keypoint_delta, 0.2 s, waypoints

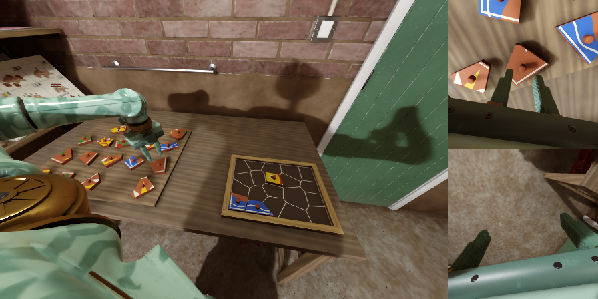R 469 287 -66, 0 100 1, -48 -1 88, 110. L -273 403 420, 1 100 1, 64 -1 77, 32. Base. Head 37 42. Camera 1287, 0 67 74, 100 0 0

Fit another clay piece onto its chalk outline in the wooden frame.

R500500500 L500517500500500499500499499 B500500500
